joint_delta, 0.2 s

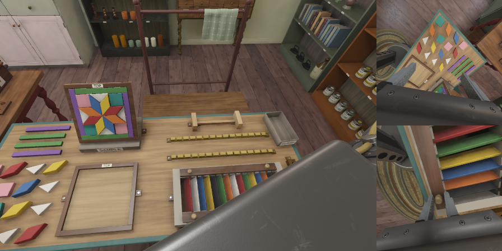R joints 35 80 -123 126 -2 -42 -150, 115 -412 75, 0 0 -100, 92 -40 0, 25. L joints 117 32 -135 50 -82 35 -162, 640 515 431, -2 -1 -100, 99 11 -2, 110. Torso joints 911. Camera 141 4 803, 52 -30 -80, -46 -89 3

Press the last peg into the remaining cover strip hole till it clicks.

R501501501504490497502507 L499502502502501497504500
